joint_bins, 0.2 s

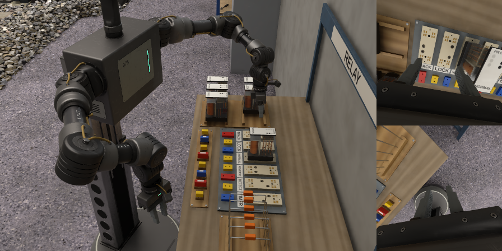R joints 100 50 -124 131 -65 -21 -3, 407 -336 267, 15 -3 -99, -20 -98 0, 30. L joints 76 62 -97 94 -68 -13 -38, 483 485 207, 9 4 -99, 38 -93 0, 71. Torso joints 905. Base. Camera 896 -1016 1255, -38 71 -60, 89 46 -3

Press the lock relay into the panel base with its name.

128 127 128 129 128 128 129 69 124 147 128 122 136 135 103 164 128 128 128 128
